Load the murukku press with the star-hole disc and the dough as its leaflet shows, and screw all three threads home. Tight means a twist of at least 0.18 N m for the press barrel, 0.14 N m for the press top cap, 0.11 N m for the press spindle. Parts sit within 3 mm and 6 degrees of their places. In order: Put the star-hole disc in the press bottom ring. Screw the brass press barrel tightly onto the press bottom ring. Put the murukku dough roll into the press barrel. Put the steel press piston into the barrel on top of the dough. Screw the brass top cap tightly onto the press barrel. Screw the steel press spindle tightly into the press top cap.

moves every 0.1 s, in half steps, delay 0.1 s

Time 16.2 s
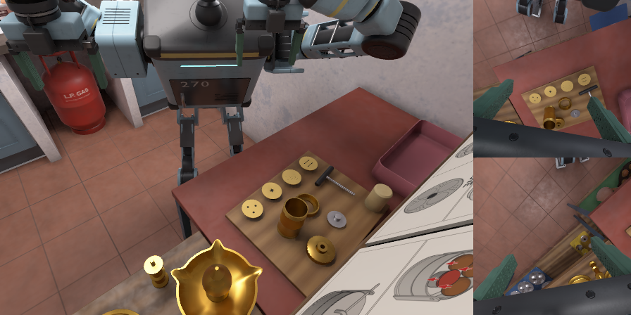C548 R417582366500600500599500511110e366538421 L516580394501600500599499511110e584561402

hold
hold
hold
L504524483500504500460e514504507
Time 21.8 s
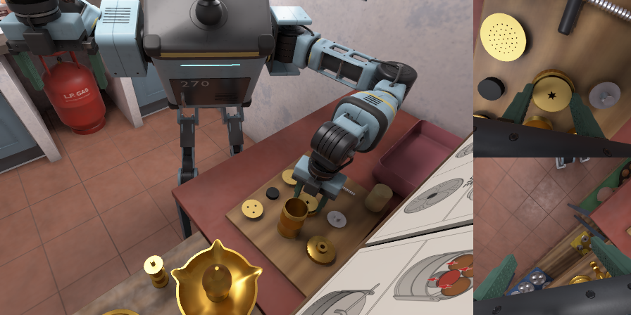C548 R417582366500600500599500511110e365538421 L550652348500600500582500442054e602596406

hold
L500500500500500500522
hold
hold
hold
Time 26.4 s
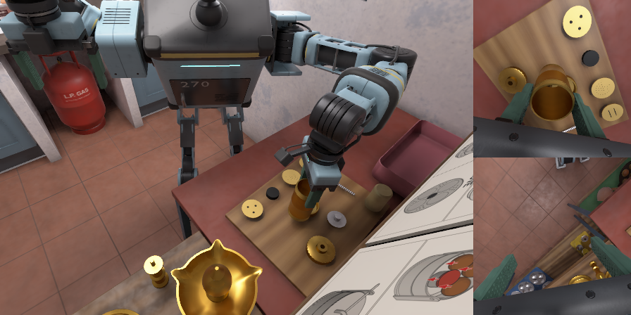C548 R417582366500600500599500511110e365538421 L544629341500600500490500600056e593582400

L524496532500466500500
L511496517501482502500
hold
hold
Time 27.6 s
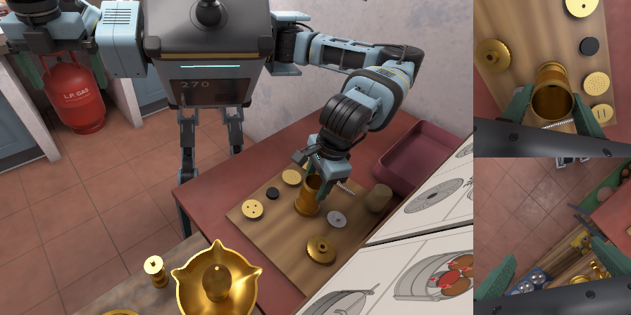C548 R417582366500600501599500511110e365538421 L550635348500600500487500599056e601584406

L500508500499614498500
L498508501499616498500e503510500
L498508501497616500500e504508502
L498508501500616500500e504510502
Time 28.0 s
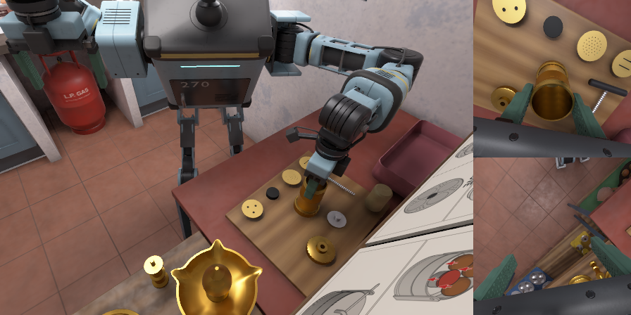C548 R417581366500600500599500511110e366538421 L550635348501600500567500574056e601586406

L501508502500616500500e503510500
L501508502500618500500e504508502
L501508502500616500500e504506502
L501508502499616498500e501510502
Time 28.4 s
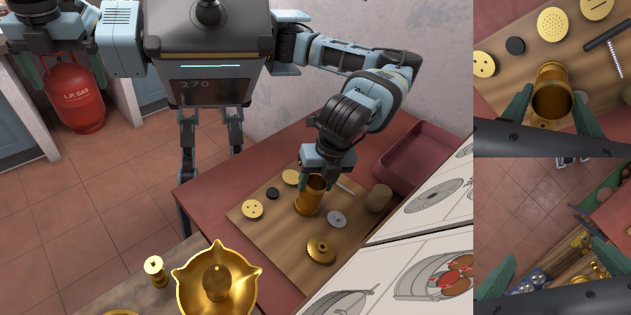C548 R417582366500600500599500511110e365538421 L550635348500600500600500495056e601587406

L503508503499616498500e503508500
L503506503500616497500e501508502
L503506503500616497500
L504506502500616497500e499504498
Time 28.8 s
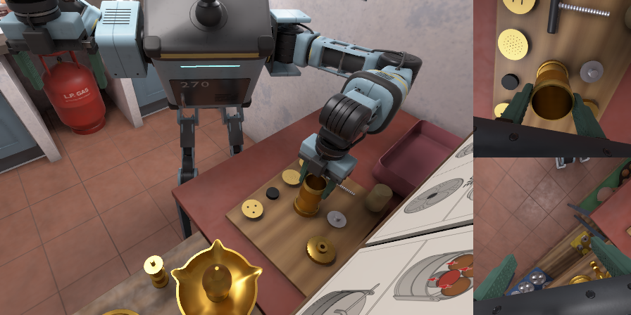C548 R417581366500600500599500511110e365538421 L550635348500600500560500420056e601589406

L504508502500616497500
L504508502499616498500
L503506500499616498500e503506500
L503508500499614498500
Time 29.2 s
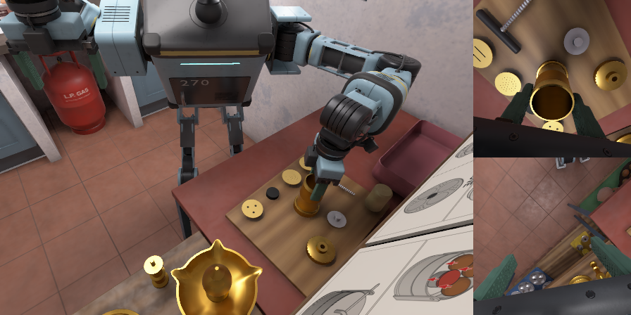C548 R417582366500600500599500511110e365537421 L550635348499600500488500401056e601590406

L503506500497616497500e500504500
L503506500497616500500
L503506500497616500500
L500508500499616498500e500504500
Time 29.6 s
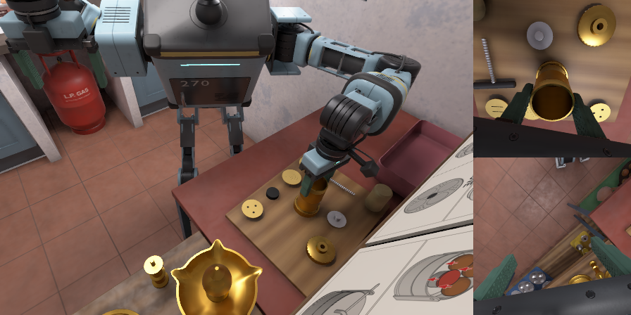C548 R417581366500600500599500511110e365537421 L550635348500600500411500455056e601590405

Re500504500 L502508499499616498500e501502502
L503506500500614500500e501504502
Re501504502 L503506500500606500500
L501506502500566500500e501502502
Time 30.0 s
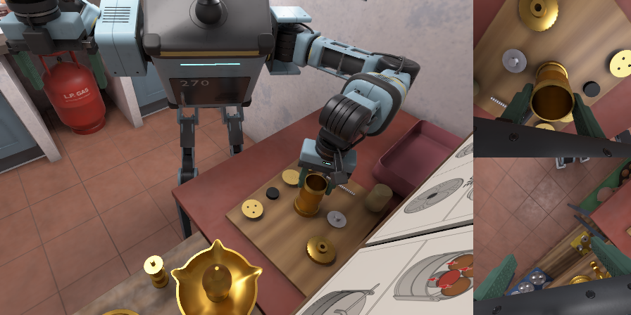C548 R417581366500600500599500511110e365537421 L550636348500600500408500540056e601591405

Re500506500 L501506502500522500500
hold
L501506502502500499500
L503508500502500499514
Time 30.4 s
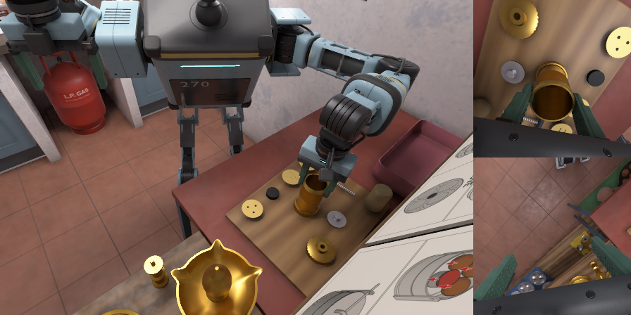C548 R417582366500600500599500511110e365538421 L550636348500600500418500557055e601592405

L501504502502500499512
L501500502502492499500
L501500502502452499500e501494502
L501500502501410502500
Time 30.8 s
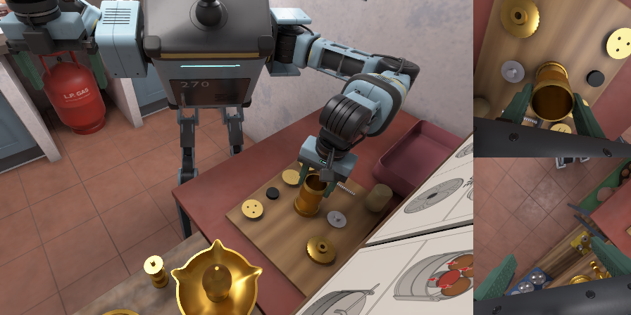C548 R417582366500600500599500511110e365538421 L550636348500600500414500551056e601592405

L500498500501390502500e498492501
L499496498501388502500
L499500498501390502500
L501506502503390500500e499496498
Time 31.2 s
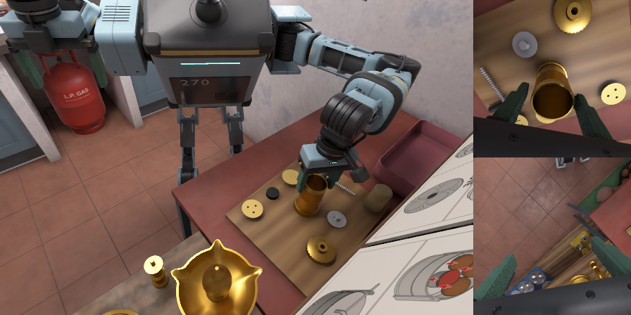C548 R417582366500600500599500511110e365537421 L550635348499600500404499473067e601590406

L500498500502388499500
L500498500500388500500
L500498500501388502500e501494502
L500500500501388502500
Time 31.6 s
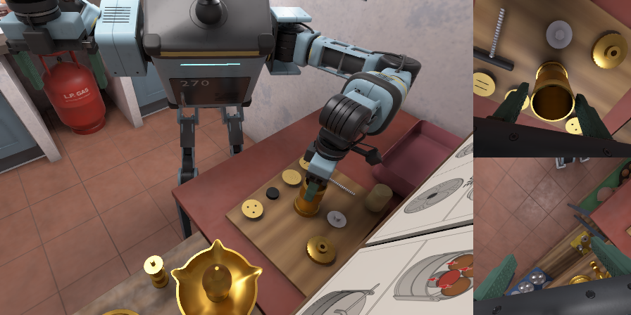C548 R417582366500600500599500511110e365537421 L550636348500600500457500410067e601590405

L500500500501388502500
L500500500500388500500e501494502
L500500500501388502500
L500500500501388502500
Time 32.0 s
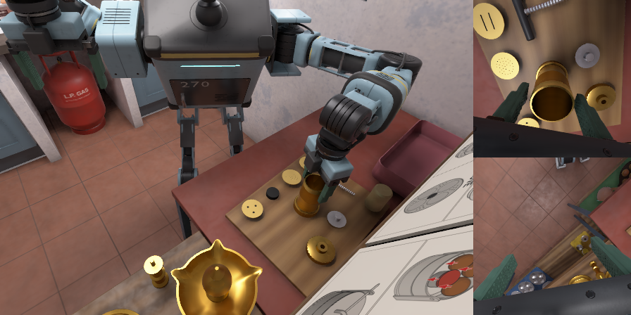C548 R417582366500600500599500511110e365538421 L550636348500600500540500408067e601589406

L500500500501388502500e500492500
L500500500501390502500
L500500500501390502500
L500502500501388502500e500494500
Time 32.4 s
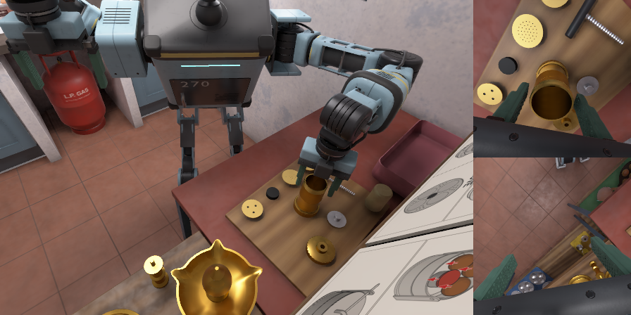C548 R417581366500600500599500511110e365538421 L550635348500600500592500460067e601588406

L500500500501386502500
L498500501501386502500
Re500502500 L500502500501384502500e498492501
L500500500500382500500
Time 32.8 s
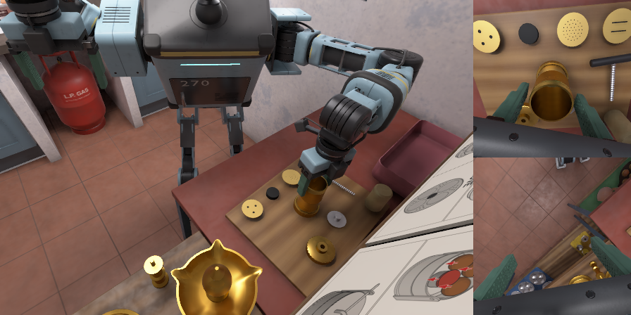C548 R417582366500600500599500511110e365537421 L550636348500600500585500553067e601587406

L500498500501382502500
L500500500501384502500e498492501
L500500500501384502500
L500498500501382502500
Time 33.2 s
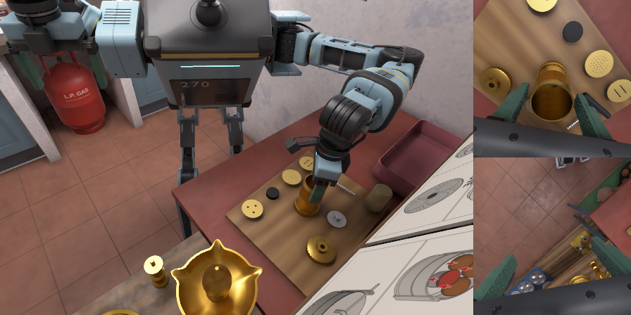C548 R417582366500600500599500511110e365538421 L550636348500600500512500599067e601585406

L500496500500394500500e498488501
L500500500500436500500
hold
L500502500
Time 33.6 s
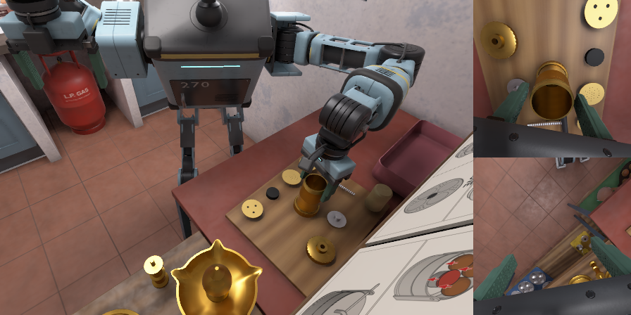C548 R417581366500600500599500511110e366538421 L550635348500600500452500588067e601583407

L501500502500500500500
hold
L500500500
L499500498500500500478
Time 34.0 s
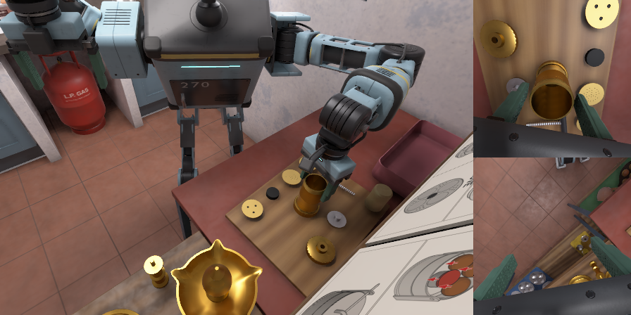C548 R417582366500600500599500511110e365539421 L550635348500600500452500588067e601584407

hold
hold
hold
L501502502500512500500
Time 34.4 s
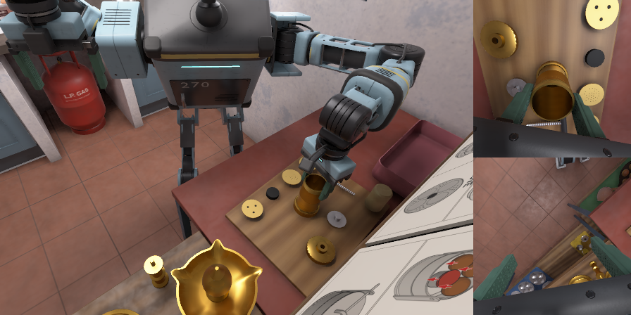C548 R417582366500600500599500511110e365539421 L550635348500600500452500588055e601584406

L501506502500556500500
L500508500499596498500
L500510500499612498500e502510499
L500510500499614498500e499502498
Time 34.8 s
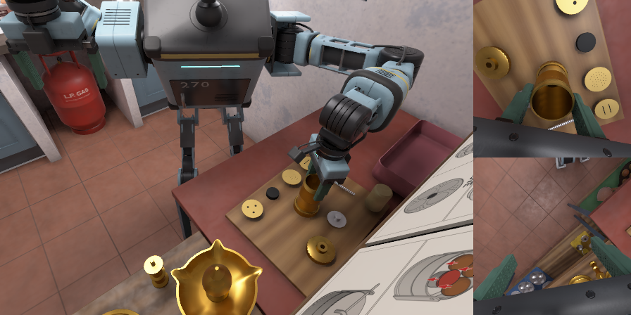C548 R417582366500600500599500511110e365538421 L550635348500600500499500600055e601585406

L500510500499614498500
L501510502499614498500
L501510502499612498500e504510502
L500510500499612498500e503508500
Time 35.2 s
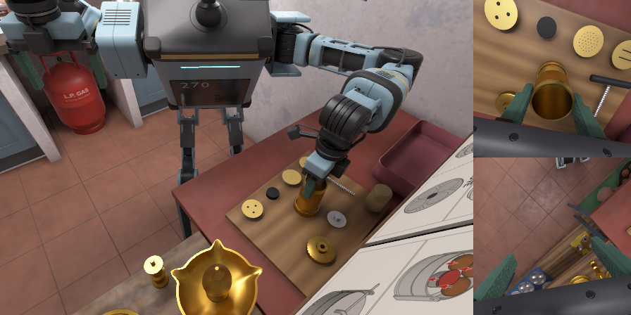C548 R417582366500600500599500511110e366539421 L550635348500600500575500566055e601586406

L500510500499614498500e503510500
L500510500500614500500e504508502
L501510502500612500500e504506502
L501510502500612500500e503506503
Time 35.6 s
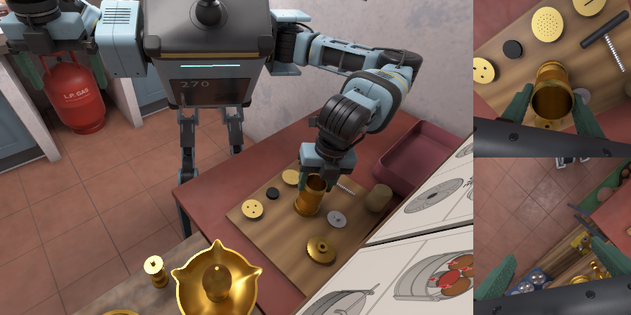C548 R417582366500600500599500511110e365538421 L550636348500600500599500486055e601587406

L501510502500612500500
L501510502500614500500
L501510502499614498500
L501510502499612498500e503504500
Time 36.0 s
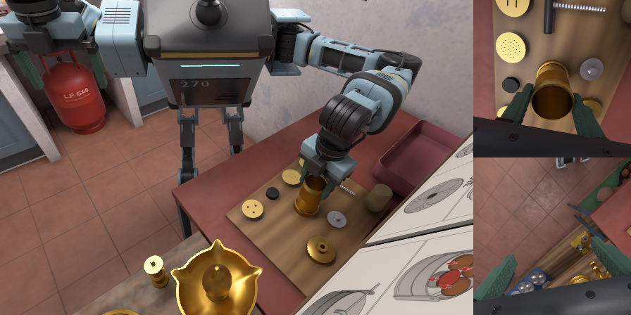C548 R417582366500600500599500511110e365538421 L550636348500600500555500416055e601589406

Re500500500 L501510502499612498500e501502502
L501510502499614498500e499504498
L503510500499614498500
L503510500499614498500
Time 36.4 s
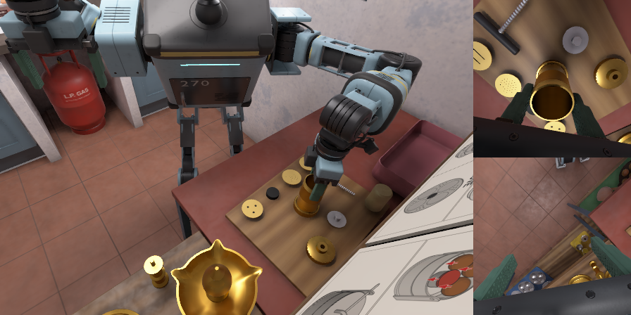C548 R417581366500600500599500511110e365537421 L550636348499600500473500404055e601589406

L503510500497612497500
L503510500497612497500e503504500
Re501506502 L500510500497612500500e503502503
L501508502498612501500e501504502
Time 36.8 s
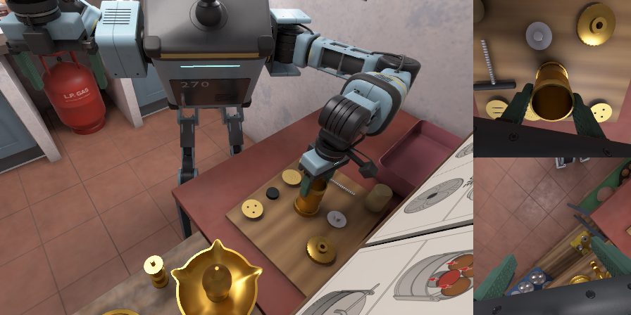C548 R417582366500600500599500511110e365538421 L550636348501600500410501456055e601590405

Re500494500 L501508502500614500500
L500508500500614500500
L500508500500608500500e500504500
Re500500500 L501508502498570501500e503498503
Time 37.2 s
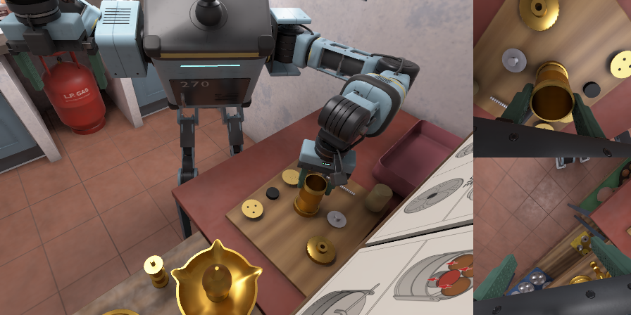C548 R417582366500600501599500511110e365538421 L550636348501600500404500529055e601592405

L501508502498526501500
hold
hold
L501504502502500499514
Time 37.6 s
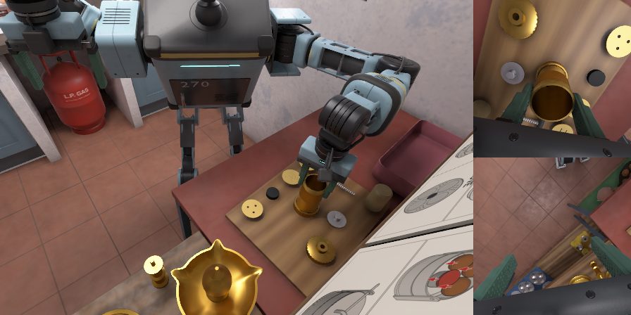C548 R417581366500600500599500511110e365538421 L550636348500600500418500558055e601591405

L501500502502492499513
L502498499500452500500
L500496500500410503500
L500498500500390503500e501496502
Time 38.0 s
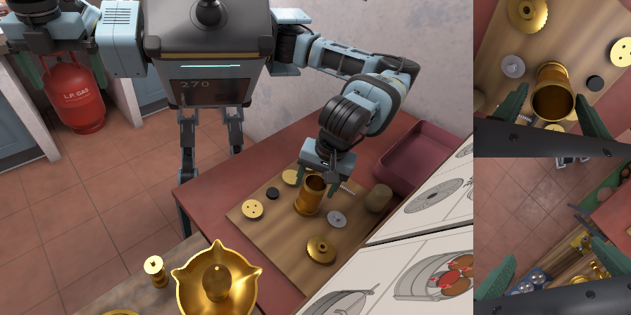C548 R417582366500600500599500511110e365538421 L550636348500600500407500536068e601591405

L500500500501388502500
L500500500501388502500
L500500500501388502500e501494502
L500500500503388500500
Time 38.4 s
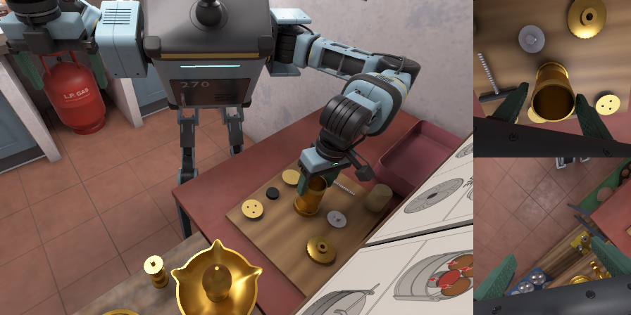C548 R417582366500600500599500511110e365538421 L550636348499600500412499453068e601591406

L500500500503388500500
L499498498500388500500e498492501
Re498494501 L500500500500388500500
L500502500501388502500e501492502
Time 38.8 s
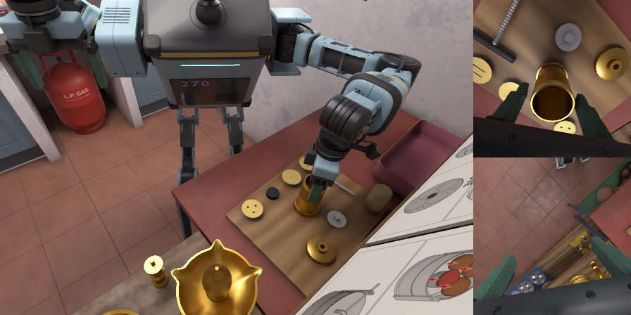C548 R417581366500600500599500511110e365538421 L550635348500600499477499403068e601590406

L501504502501388502500
L499494498500388500500
L498500501501388502500e500494500
L500502500501388502500
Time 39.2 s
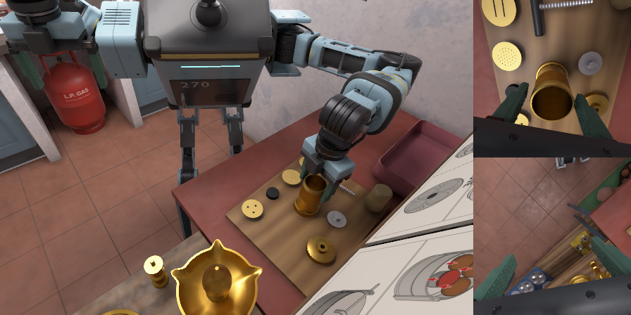C548 R417581366500600500599500511110e366538421 L550636348500600500558500419068e601589406

L502500499501388502500
L500500500501388502500e502494499
L500500500501388502500
Re500500500 L500500500501388502500e498490501
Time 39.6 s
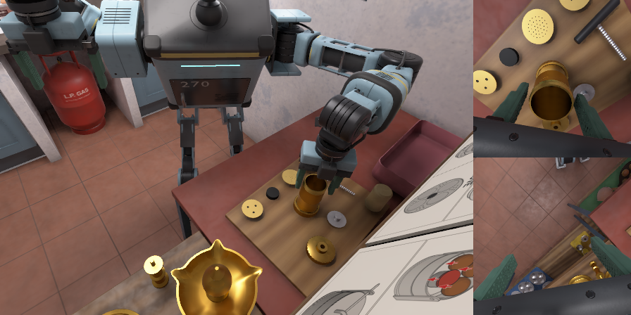C548 R417581366500600500599500511110e365538421 L550636348500600500600500490068e601588406

L500502500501388502500
L500498500500390500500
L500500500501388502500e498490501
L500500500501388502500
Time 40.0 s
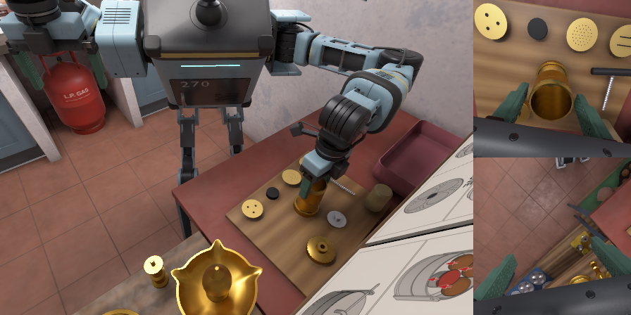C548 R417582366500600500599500511110e365538421 L550636348500600500580500560068e601587406

L500500500500388500500
L500500500500388500500
L500500500501386502500e500490503
L500500500501388502500
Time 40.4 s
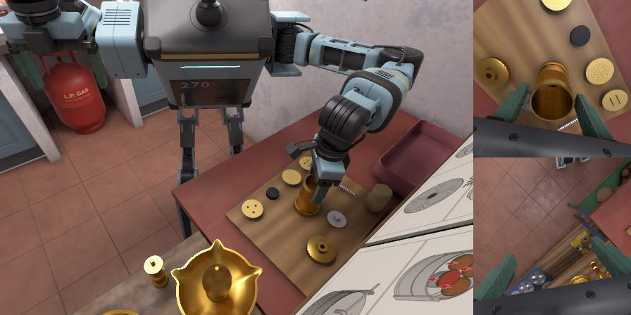C548 R417582366500600500599500511110e366538421 L550636348500600500496500600068e601585406

L500498500500424500500
L500500500500470500500
L500500500500494500500
hold
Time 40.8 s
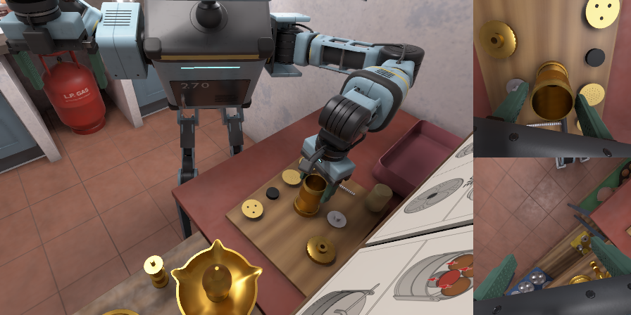C548 R417582366500600500599500511110e366539421 L550636348500600500452500588068e601584406

L500500500500500500478
hold
hold
hold
